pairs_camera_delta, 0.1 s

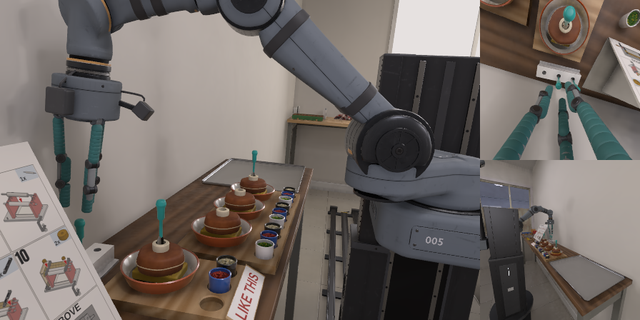R -263 65 591, -15 97 20, 73 24 -64, 32. Base. Camera 359, 5 -97 -22

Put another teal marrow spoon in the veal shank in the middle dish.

position x=-1 y=+3 z=+1 rotation rx=-0.3 ry=-0.1 rz=+0.5 | base forward=+0 left=+0 turn_left=+0.0
